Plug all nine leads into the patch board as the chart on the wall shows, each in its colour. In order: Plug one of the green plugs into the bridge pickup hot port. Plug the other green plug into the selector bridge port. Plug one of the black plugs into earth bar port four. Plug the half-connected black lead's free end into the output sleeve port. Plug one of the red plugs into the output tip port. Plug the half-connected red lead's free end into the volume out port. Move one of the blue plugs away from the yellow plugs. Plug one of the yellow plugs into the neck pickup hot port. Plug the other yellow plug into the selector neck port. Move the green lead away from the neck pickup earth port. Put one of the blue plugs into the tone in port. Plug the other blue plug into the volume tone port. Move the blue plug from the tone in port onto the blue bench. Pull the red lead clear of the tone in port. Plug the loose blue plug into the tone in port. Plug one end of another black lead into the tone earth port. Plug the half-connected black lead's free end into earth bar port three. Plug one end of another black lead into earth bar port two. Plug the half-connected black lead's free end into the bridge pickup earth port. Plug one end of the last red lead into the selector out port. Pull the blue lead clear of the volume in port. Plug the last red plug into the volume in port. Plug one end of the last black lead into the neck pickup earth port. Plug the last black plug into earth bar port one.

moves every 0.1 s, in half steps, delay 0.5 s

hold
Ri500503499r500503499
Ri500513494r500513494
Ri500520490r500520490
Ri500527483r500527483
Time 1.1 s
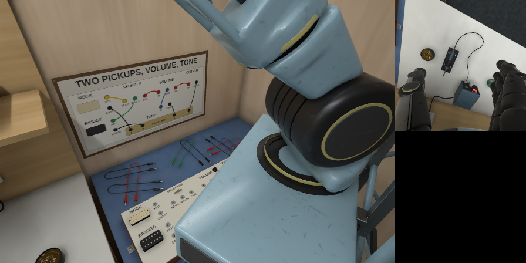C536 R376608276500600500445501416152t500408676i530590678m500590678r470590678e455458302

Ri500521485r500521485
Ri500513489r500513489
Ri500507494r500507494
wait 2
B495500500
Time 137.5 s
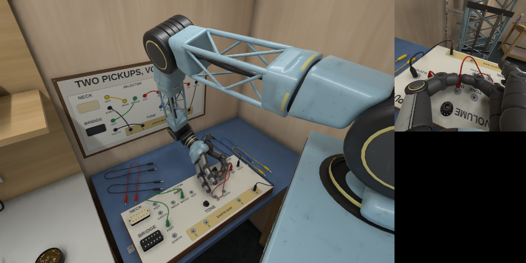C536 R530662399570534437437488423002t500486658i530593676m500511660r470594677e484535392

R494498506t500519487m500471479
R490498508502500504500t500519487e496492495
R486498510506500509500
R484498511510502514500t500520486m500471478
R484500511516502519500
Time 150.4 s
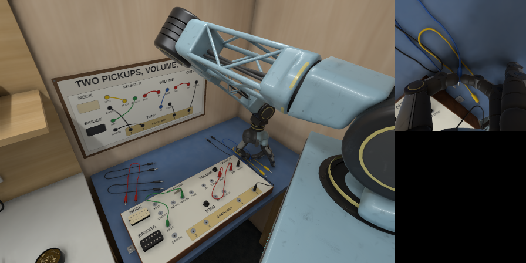C536 R569674437501600500599499489002t500485658i530608670m500511660r470601674e490530397

R511500509
R524500522
R541500540
R556500554
R565500559
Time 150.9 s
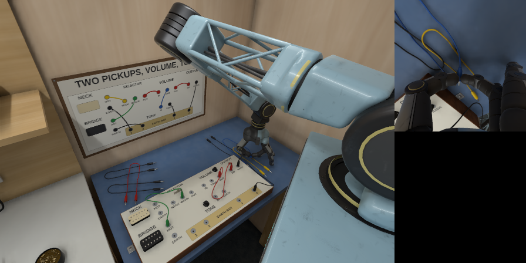C536 R569673437500600499599500489002t500485659i530608670m500510661r470595677e490530397

R563504558502500501500
R549510547
R530516531
R514516516
R504514505
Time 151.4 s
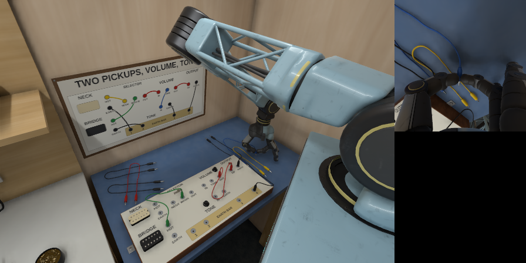C536 R581673448500600499599500489002t500485659i530608670m500510661r470594677e500533405

R500520500
R498526499
R499524497
hold
hold
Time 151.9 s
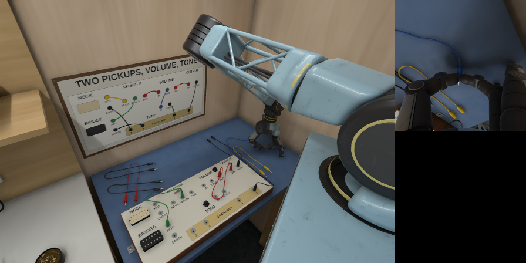C536 R588676455500600500599500489002t500485659i530608670m500510661r470594677e508537410

hold
hold
R502516497t500515491m500477485r500498501
Rt500505497m500492496r500499500
Rt500499500m500499500r500499500
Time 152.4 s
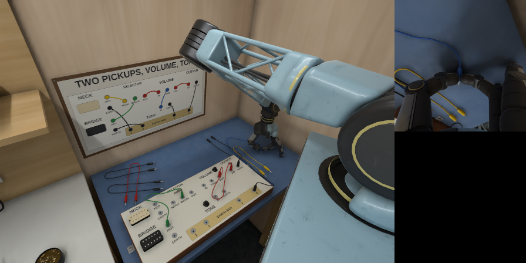C536 R588678456504600498599496488002t500485659i530608670m500510661r470597675e505540409

R502512497m500501500r500499501
R502510497t500499500
R502508497t500499500m500502500
R501506498t500497500m500503500
R502502497t500494499i500505496m500507499r500504498
R501492494t500493499i500511492m500508499r500511493
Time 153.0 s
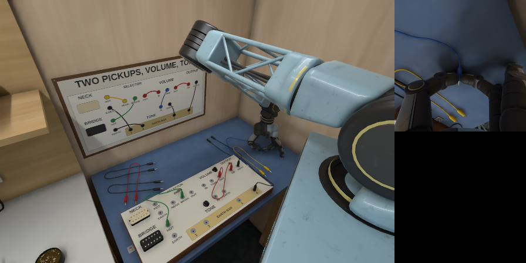C536 R588678456504600498599495488003t500484659i530608670m500511661r470599673e505540409

R500480488t500496499r500520487
R500464486i500508494m500503500r500518488
R498456480i500505496r500512491
R497456482i500505496r500505495
R498464485i500505495
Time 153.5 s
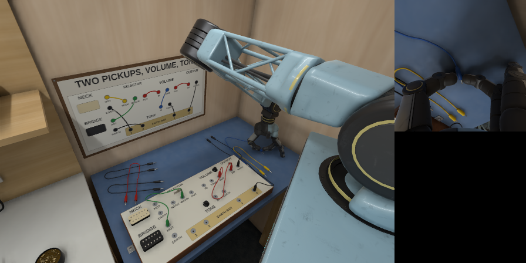C536 R588678455503600499599497489012t500481658i530609670m500516660r470603672e506540409

R498478492i500505495r500503497
Ri500505496r500503497
Ri500503497r500503497
Ri500505496
R498496499498502499500r500506494
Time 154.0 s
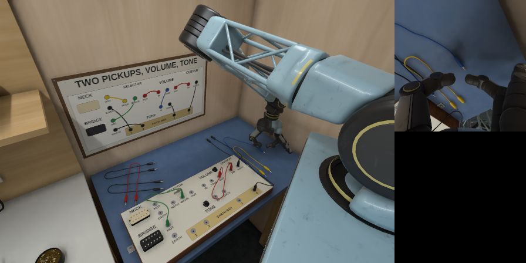C536 R588669451500600500599500489019t500478657i530620661m500520660r470620661e506531409

R488470497500516500500r500507494
R474440493500530500500
R464418489500536500500r500504497
R462418488498540499500r500503497
R476446492498558499500
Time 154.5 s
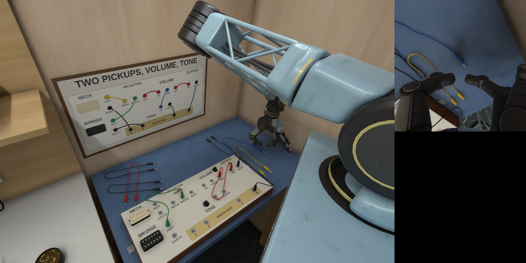C536 R587667450500600500599500488019t500478658i530624657m500520660r470618663e505529408

R492480497497576501500
R500498500499584502500
R501500503499584502500
R500500500500584500500e494508501
R500500500498586499500
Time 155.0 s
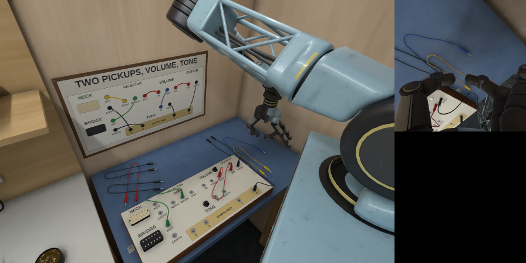C536 R580649448500600500589500453019t500478658i530625657m500520660r470624657e498515400

R500502500498586499500
R501502498500586500500
R501500498500584500500e497504498
R500500500500584500500
R500500500498584499500
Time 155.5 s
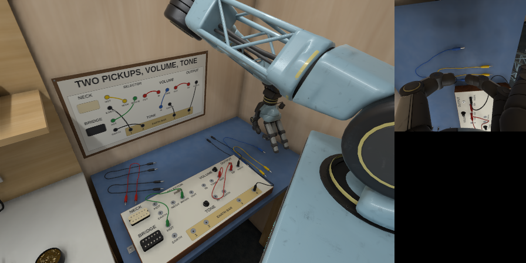C536 R580649448500600500531500405019t500478658i530625657m500520660r470625657e497515400

R500498500500586500500
R500500500500586500500e500504500
R500500500500586500500
R500500500500584500500
R500500500500584500500e497506501
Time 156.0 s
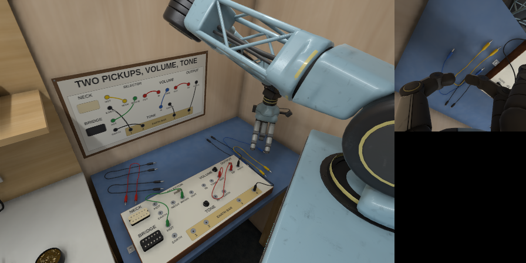C536 R580649448500600500455500411019t500478658i530625657m500520660r470625657e497516400

R501500498499584502500
R500500500499586502500
R500500500500586500500e497506498
R500500500498584499500
R498500499498584499500
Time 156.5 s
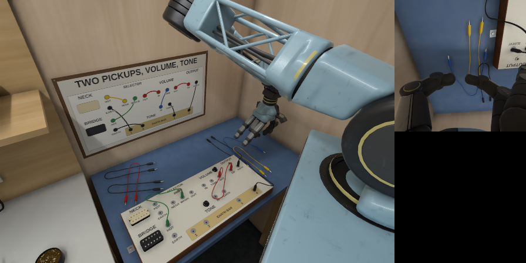C536 R580649448500600500408500461019t500478658i530625657m500520660r470625657e497516400

R500498500500586500500
R500500500500586500500
R498500499499584502500e502502501
R498500499499584502500
R501500498500586500500
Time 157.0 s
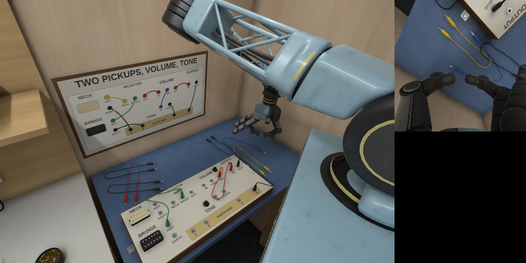C536 R580649448500600500410501544019t500478658i530625657m500520660r470625657e496517400

R500498500500586500500
R500500500500584500500e497502498
R500500500500584500500
R502504501500582500500
R508522514500566500500
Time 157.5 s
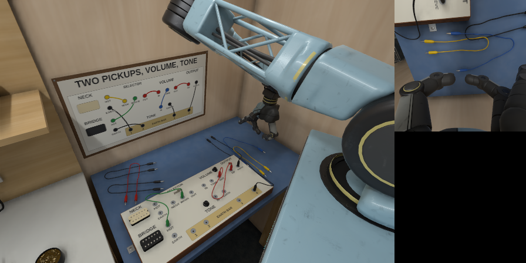C536 R580649448500600500468500595019t500478658i530625657m500520660r470625657e496517400

R515546528500548500500e520546524
R522564540500540500500
R523568543500538500500
R521558534500538500500
R515542526502534501500
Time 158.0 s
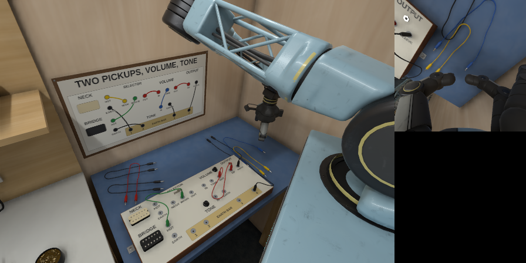C536 R580651449500600500539500592019t500478658i530625657m500520660r470625657e497519401

R508520514503522499500
R502506504
hold
hold
R501516498500498500500
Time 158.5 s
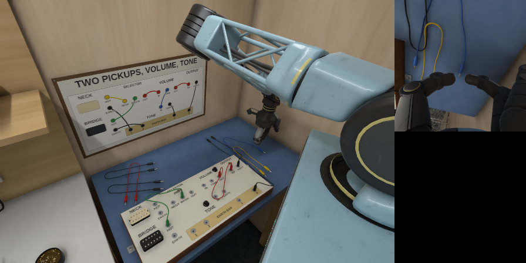C536 R585665458500600499566501575019t500478658i530625657m500520660r470625657e503531407

R502532497500496500500
R502548497500496500500
R501550498500496500500
R501544498
R502530501
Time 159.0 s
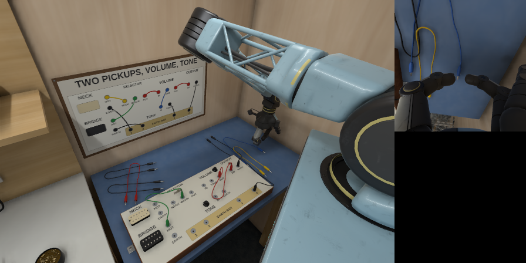C536 R586668459500600500570500571019t500478658i530625657m500520660r470625657e505533408

R500522500502500501500
R498514499e498516499
R498508499e495510497
hold
hold
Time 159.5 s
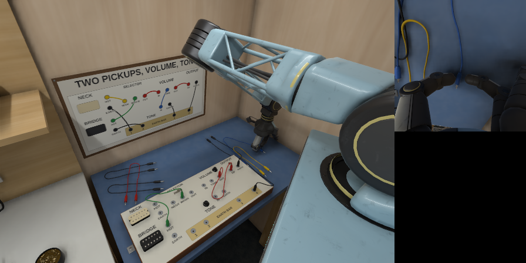C536 R586679459500600499568500573019t500478658i530625657m500520660r470625657e507541410

Rt500502500i500497503m500496499r500497503
Rt500506498i500494505m500491496r500493506
R498504499t500511495i500493506m500482491r500493506
Rt500517491i500492506m500476485r500493506
R498502499t500514493i500492506m500481489r500492506
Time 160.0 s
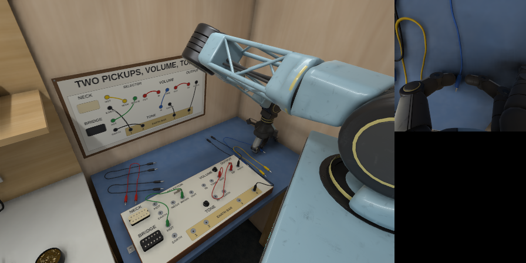C536 R586680459500600500569500573018t500478657i530625657m500520659r470625657e507542410

Rt500515493i500492506m500479488
Rt500515492i500492506m500477486r500492506
R498506499t500516491i500492506m500476485r500492506
R498508499t500516491i500492506r500492506
hold
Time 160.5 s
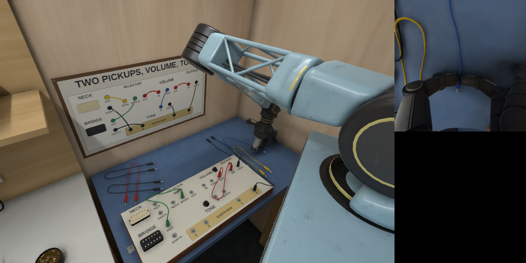C536 R586680459501600501568499573004t500484655i530619662m500511656r470620661e507542410

hold
Ri500492505m500475483r500492506
hold
hold
Ri500492505r500492506
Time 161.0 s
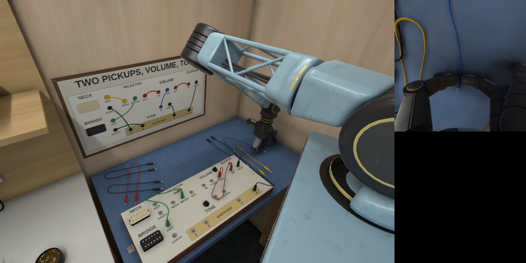C536 R586680459501600502568498573003t500485656i530616664m500511658r470616664e506542409

hold
R498506496
R498502496
R498492496i500492505m500475482
R498482499
R498472499i500492505m500475481
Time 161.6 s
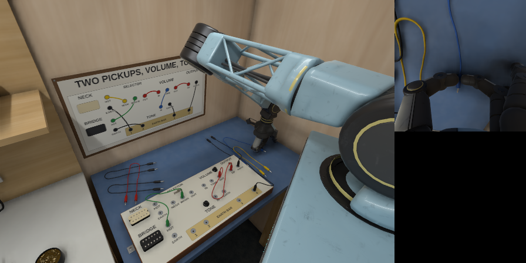C536 R586680459502600502569497573003t500485656i530613666m500511658r470615665e506542409

R500468500t500515491i500492505
R500476500i500492504
Ri500493504
hold
Ri500496501
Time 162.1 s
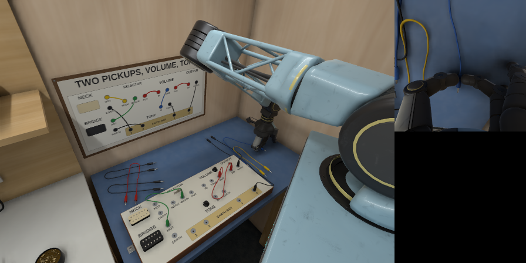C536 R586676459500600501568499573003t500485657i530605671m500511659r470608670e506539409

R501496498
R501482498
R500466500
R500446500502498501500
R497430501506494506500
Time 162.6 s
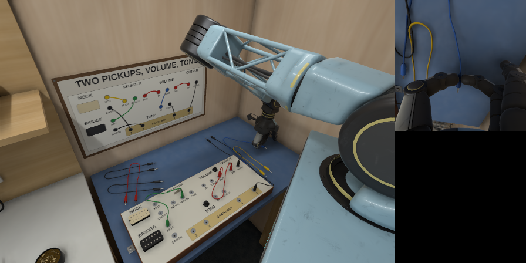C536 R586673459500600500569500573003t500485657i530597676m500511659r470608670e506537409

R493412500510492511500m500474480e498428492
R487402502512490515500
R480400502514486518500
R476402504516486519500
R471400505516486519500
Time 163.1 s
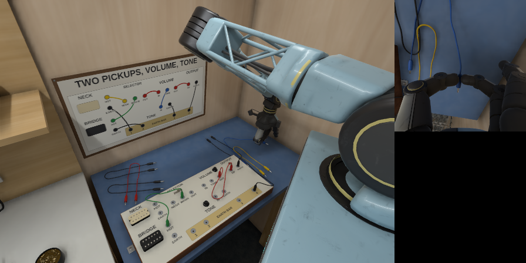C536 R586665459499600501568500574003t500485657i530594676m500511659r470608670e505532409

R466400505515486521500e519412481
R465400504515484521500e520418479
R466402505512484522500e524420480
R465402507512486522500e530420479
R466402505511486524500e534424479
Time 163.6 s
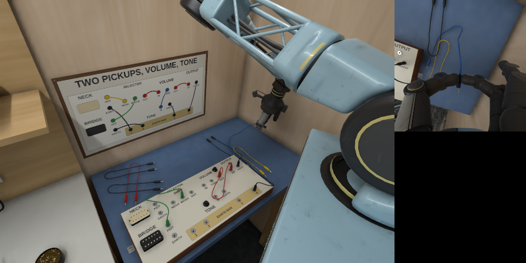C536 R581640460484598513559499580003t500485657i530594676m500511659r470608671e507510406

R465402507513484525500e534428479
R467402508513484525500
R467402508511484524500
R465402507510484525500
R465402507510484525500t500515492m500474479e537446478
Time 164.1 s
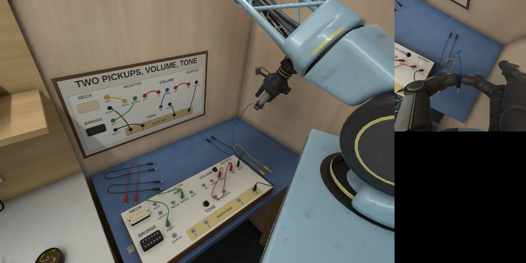C536 R570611461462590523547497588003t500485657i530594676m500511659r470608671e514483399

R467406508509484524500
R470414507507484526500
R475426506507484526500
R482444506507486526500
R486460503507486526500
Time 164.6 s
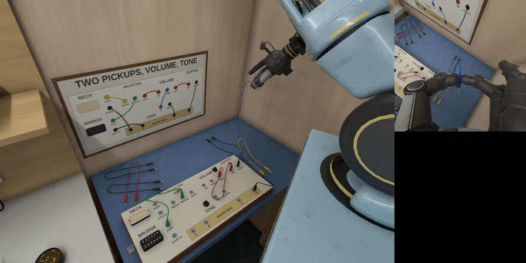C536 R562588463444579525537496593003t500485657i530594676m500511659r470608671e521469393

R492480502504490517500
R499492502
hold
Rt500514492m500473477
R502502501501500503500
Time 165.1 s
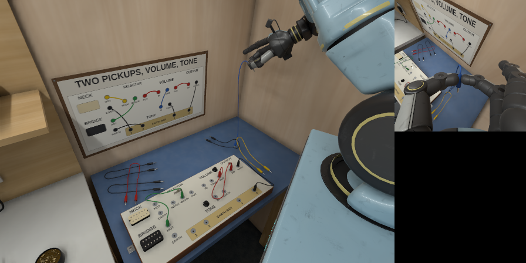C536 R554568464424561521523495597003t500485657i530594676m500511659r470608671e533459391

R502500501
hold
hold
hold
hold
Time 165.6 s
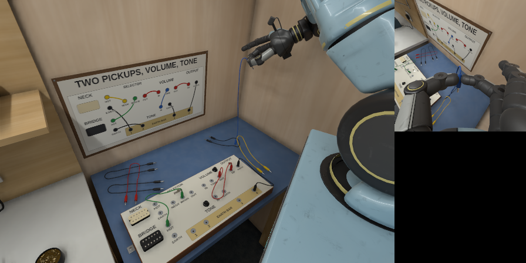C536 R554567464421558520522495598003t500485657i530594676m500511659r470608671e535459392

hold
hold
hold
hold
hold
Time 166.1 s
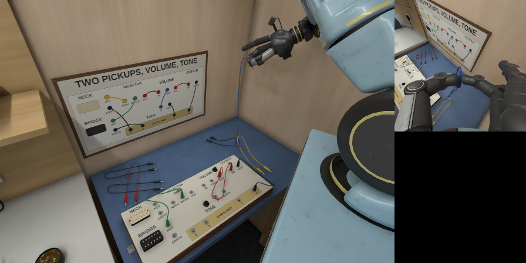C536 R554567464421558520522495598003t500485657i530594676m500511659r470608671e535459392

hold
hold
hold
hold
hold
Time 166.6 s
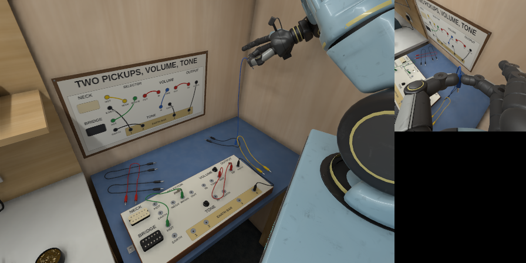C536 R554567464421558520522495598003t500485657i530594676m500511659r470608671e535459392

hold
hold
Rt500514493m500473476
hold
hold
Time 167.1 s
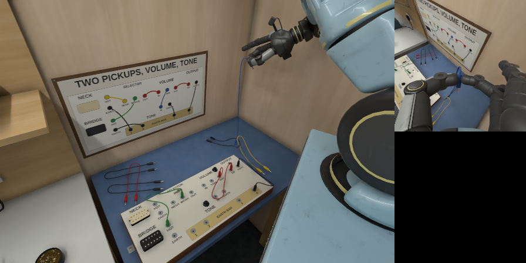C536 R554567464421558520522495598003t500485657i530594676m500511659r470608671e535459392

hold
hold
hold
hold
hold
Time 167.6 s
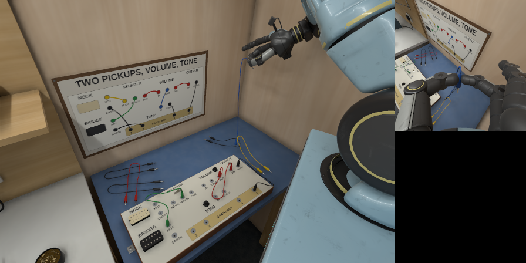C536 R554567464421558520522495598003t500485657i530594676m500511659r470608671e535459392

hold
hold
hold
hold
hold
